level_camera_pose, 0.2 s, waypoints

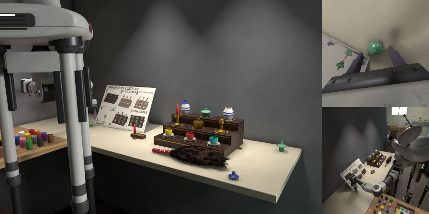R -494 419 1770, 0 100 -1, -97 0 -23, 70. Base. Camera 485, 0 20 98, 100 2 0
R377605692500600499403500477070 B500500500

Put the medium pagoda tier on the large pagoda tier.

R377611692500600499403500476070
